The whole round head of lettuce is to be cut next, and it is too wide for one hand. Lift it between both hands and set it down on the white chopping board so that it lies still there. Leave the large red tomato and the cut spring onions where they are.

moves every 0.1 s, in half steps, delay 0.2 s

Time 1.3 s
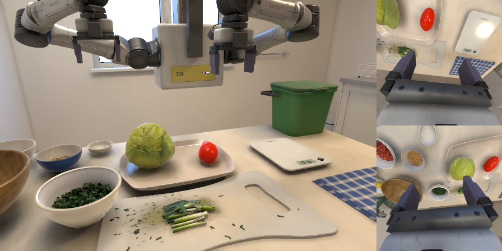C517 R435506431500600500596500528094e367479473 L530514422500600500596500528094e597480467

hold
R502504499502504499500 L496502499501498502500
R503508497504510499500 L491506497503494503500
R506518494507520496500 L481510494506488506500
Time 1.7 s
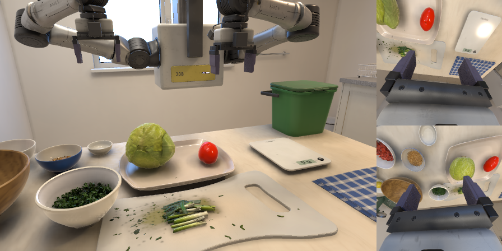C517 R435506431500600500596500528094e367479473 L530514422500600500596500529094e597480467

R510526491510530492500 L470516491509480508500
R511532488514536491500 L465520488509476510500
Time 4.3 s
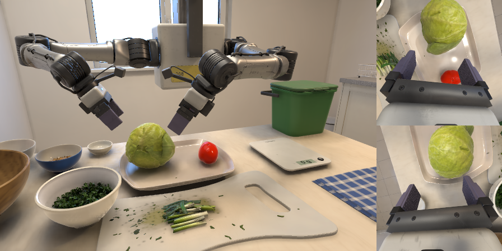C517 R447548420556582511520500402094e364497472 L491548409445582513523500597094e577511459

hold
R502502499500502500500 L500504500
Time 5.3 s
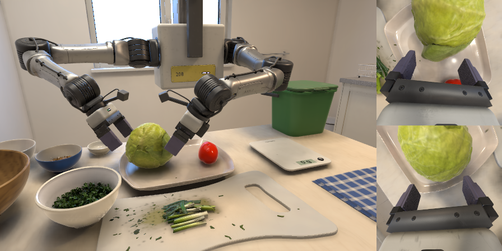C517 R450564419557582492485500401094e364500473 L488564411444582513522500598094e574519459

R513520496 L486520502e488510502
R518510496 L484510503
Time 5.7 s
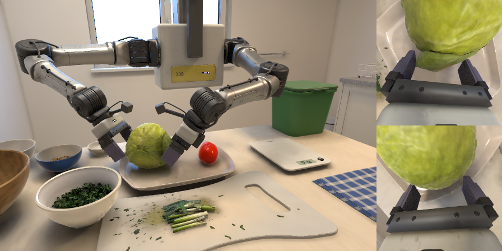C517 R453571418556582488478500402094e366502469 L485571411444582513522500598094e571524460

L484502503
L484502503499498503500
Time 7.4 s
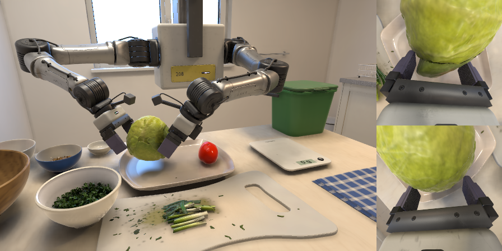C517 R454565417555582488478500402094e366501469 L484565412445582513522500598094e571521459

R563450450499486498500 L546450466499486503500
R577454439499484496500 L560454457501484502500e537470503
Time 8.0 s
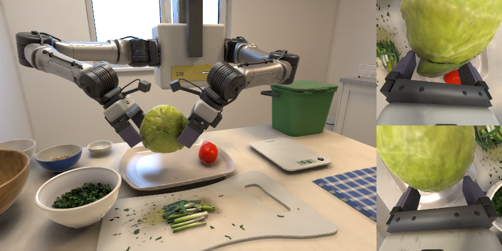C517 R468554405556582495490500401094e378496453 L498554403444583506510500599094e580514460

R589494433499484496500e597496430 L571496447501482502500
R589500433499484496500 L570502445499482503500
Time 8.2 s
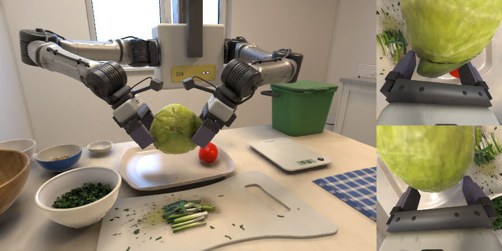C517 R476552398556583498495501400094e386495446 L506552398443582503505500600094e583513460

R589508433499484498500 L569508448498484501500
R588516435499484498500 L569516448498484501500
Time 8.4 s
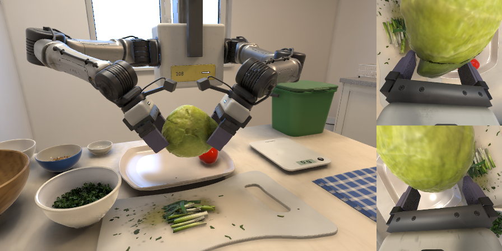C517 R485552391557582501501501400094e396495439 L514552392443582500499500600094e585513461

R587526438499484498500 L565526449499482503500
R582538442499484496500 L560540453499482503500
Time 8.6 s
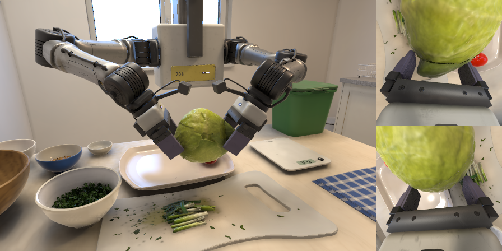C517 R493553384556582505507501400094e406496433 L522553387443582497494500600094e586513461

R574548450499484496500 L552550460501484502500
R557552462499488498500 L534554470500486500500
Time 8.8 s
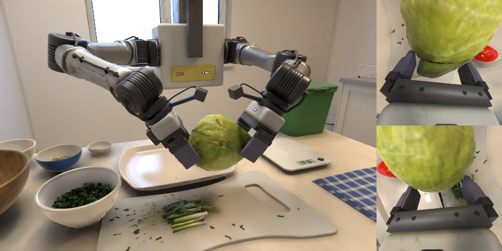C517 R501556377556582508512501401094e417500428 L530556382444582493488500599094e585515461

R539546477497490499500 L517548482498488501500
R523534488 L503534491499492503500
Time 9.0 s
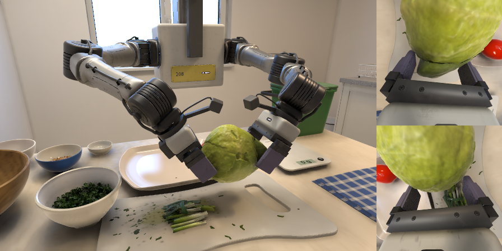C517 R508561371556582511518501402094e428506425 L537561378444582491483500599094e583517461

R516522497499496496500 L494522496499494503500
R512514498 L490514495
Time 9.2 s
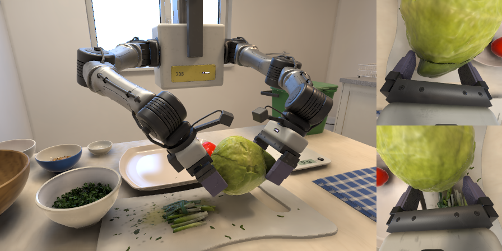C517 R511567369555582513522501402094e435510424 L540567376445583489479500598094e581520461

R511508501 L490510495
R511504501 L491504497
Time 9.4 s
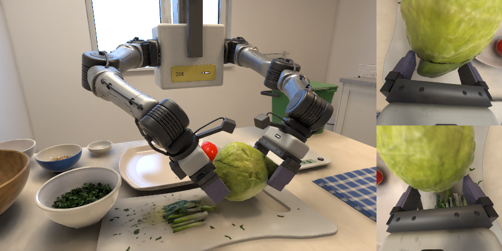C517 R512570368555582514523501403094e437512424 L540570376445582488478500598094e581521461

R509506503 L489506497
hold
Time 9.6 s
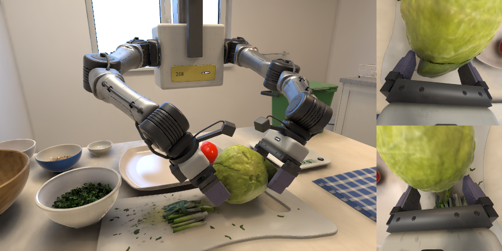C517 R512571368555582514523500403094e438513424 L540571376445582487478500597094e580522461

hold
hold
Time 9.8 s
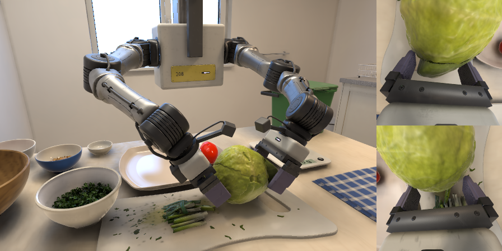C517 R512571368556582514523500403094e438514424 L541571375444582487477500597094e580522461

R499504503e499496498 L498504501
R489502499e496492499 L508502504e518496503
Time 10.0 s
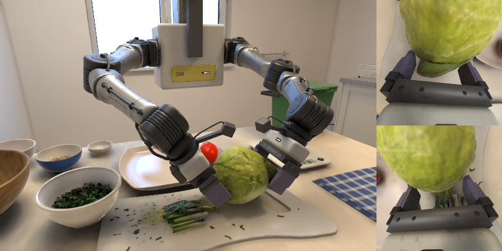C517 R512571368556582514523500403094e438514424 L541571375444582487477500597094e580522461

R482496497 L515496506
R479480494 L518482505
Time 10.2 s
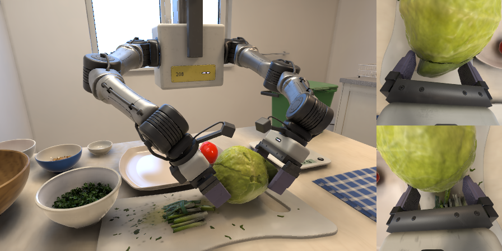C517 R512572368556582514524500403094e438513424 L541571376444582487477500597094e581522461

R481454494499500504500 L520456502501500496500
R481426494499500509500 L520428502501500491500
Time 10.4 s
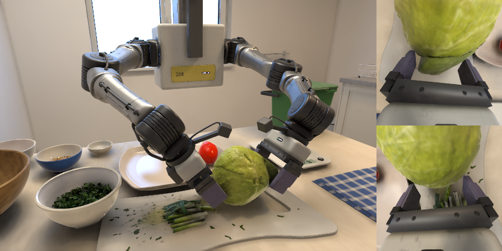C517 R510571367556582514523500403094e437513424 L542571376444582487477500597094e583522462

R481404494497500511500 L520404502503500489500
R479396494496500512500 L520394504503500489500
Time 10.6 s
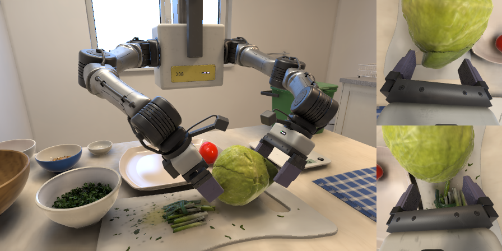C517 R508566367555583513523500403094e435510424 L544566377446583487477500597094e586520462

R480398496497500511500e489432504 L520398504503500491500
R482412495e495440504 L518412505502500493500
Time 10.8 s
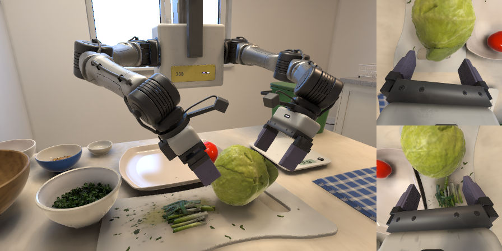C517 R506555366551585512523500403094e433504424 L546555377449585488477500597094e589514462

R491446497e499466503 L509446503
R496480499501500502500e499488503 L503480503
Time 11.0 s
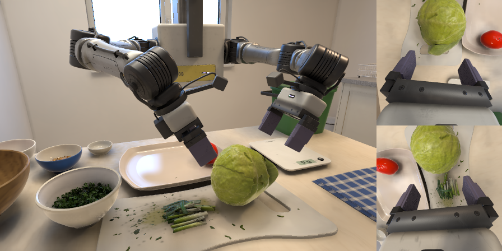C517 R503545366548587511523500403094e431497425 L548545377452587489477500597094e590508462

Re502500499
hold
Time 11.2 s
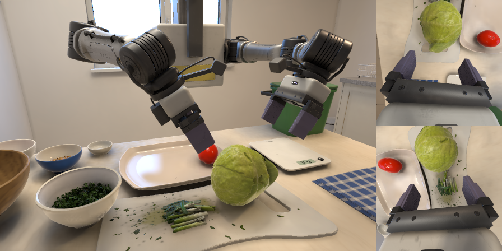C517 R503540365548587511523500403094e431493425 L549540377453588488477500597094e591504462

hold
hold
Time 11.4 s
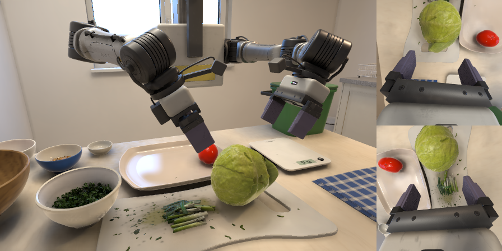C517 R502540366547588511523500403094e431493425 L549540378453587489477500597094e591504462

L500500500
hold
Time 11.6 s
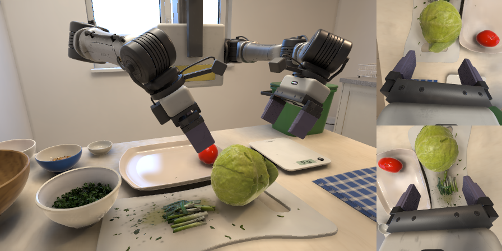C517 R503540365547588511523500403094e431493425 L549540378453587489477500597094e591504462

hold
hold
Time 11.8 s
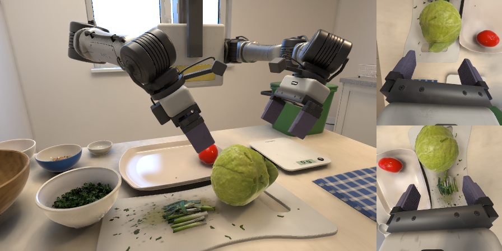C517 R503540366547588511523500403094e431493425 L549540378453587489477500597094e591504462

hold
hold
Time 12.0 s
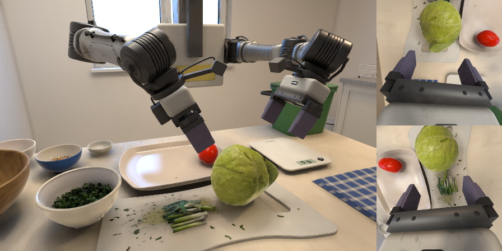C517 R503540365547588511523500403094e431493425 L549540378453587489477500597094e591504462

hold
hold
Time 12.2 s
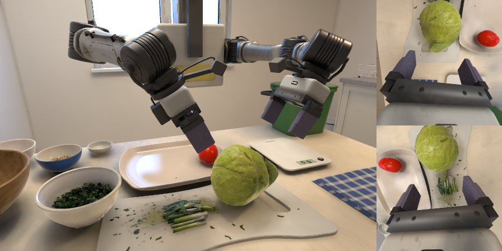C517 R503540366547588511523500403094e431493425 L549540378453587489477500597094e591504462

hold
hold
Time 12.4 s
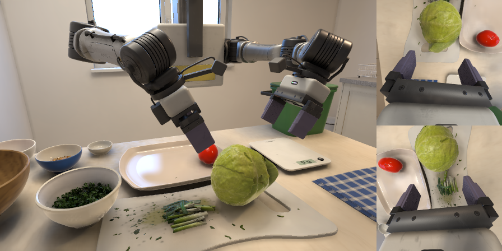C517 R503540365547588511523500403094e431493425 L549540378453587489477500597094e591504462

done
